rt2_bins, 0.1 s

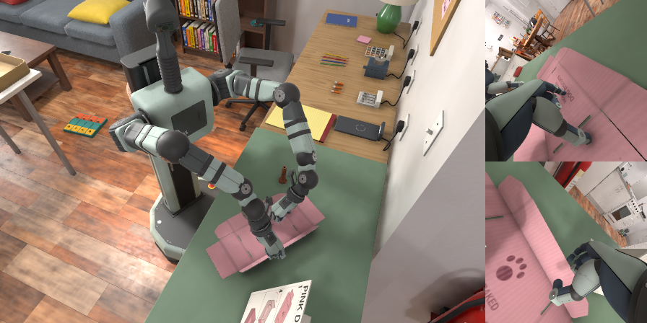R 621 -67 51, -16 -1 -99, 99 7 -16, 26, tips 13 11 90, 13 64 91, 5 37 62, -8 34 55. L 540 61 11, 2 -1 -100, 18 98 -1, 58, tips 12 10 102, 13 -85 105, 5 -37 62, -9 -34 56. Base. Camera 910 -441 1043, -49 43 -76, 67 74 0

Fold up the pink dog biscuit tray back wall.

0 136 126 122 128 128 127 169 128 128 128 128 129 128 128 128 128 128 128 128 128 128 128 128 128 128 119 128 128 128 128 128 128 128 128 128 128 128 128 128 128 128
